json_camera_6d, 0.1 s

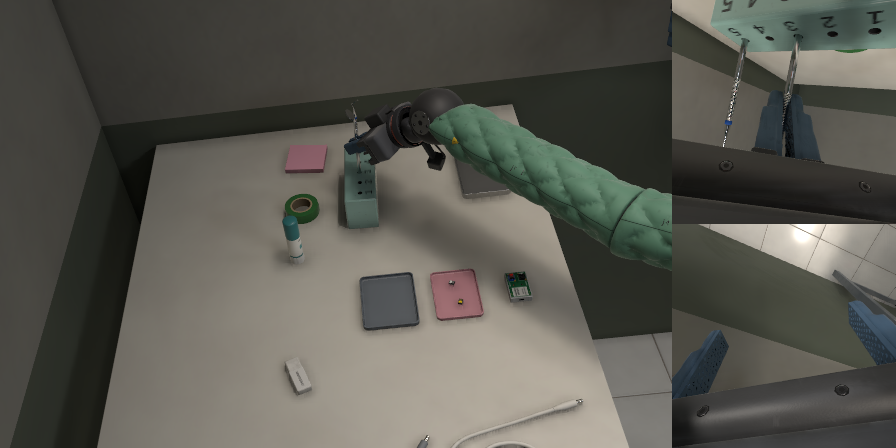R 647 -354 1444, 11 72 69, -79 48 -37, 110. L 32 -138 1409, -60 14 78, -57 62 -55, 5. Camera 1007, -11 -72 -69
{"right": {"position": [0.647, -0.354, 1.444], "rotation": [0.598, 0.504, -0.623, -0.793, 0.484, -0.370], "gripper": 0.110}, "left": {"position": [0.032, -0.138, 1.409], "rotation": [0.558, 0.776, 0.293, -0.568, 0.615, -0.547], "gripper": 0.005}}

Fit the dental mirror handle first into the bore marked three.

{"right": {"position": [0.647, -0.354, 1.444], "rotation": [0.598, 0.505, -0.622, -0.793, 0.483, -0.371], "gripper": 0.110}, "left": {"position": [0.033, -0.133, 1.414], "rotation": [0.559, 0.776, 0.293, -0.567, 0.615, -0.548], "gripper": 0.000}}
